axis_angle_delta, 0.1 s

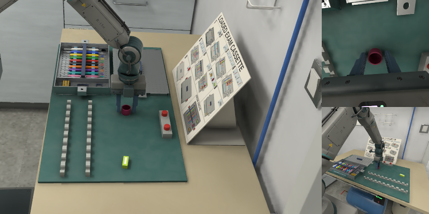R 611 -61 29, -1 0 -100, 100 -2 -1, 41. Base. Camera 492 -1229 949, 16 78 -61, 99 -12 10

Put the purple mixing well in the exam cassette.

position: 0.0 0.0 0.0; gripper: 0.0
base: 0.0 0.0 0.0
